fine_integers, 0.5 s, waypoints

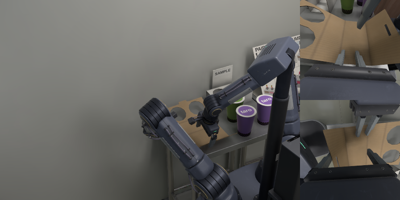R 352 20 71, 29 -4 -95, 95 -10 30, 109. L 431 64 17, -8 -79 -61, -100 10 0, 32. Base. Camera -767 860 1283, 72 -37 -58, -50 -87 -6
35178,2027,7134,21595,19352,2879,10871,43132,6389,1678,15750,-17384,7814,3160,0,0,0

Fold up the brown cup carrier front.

41436,1337,7382,22998,20662,740,10825,43105,6420,1157,15827,-17488,7717,3160,1,-5,0
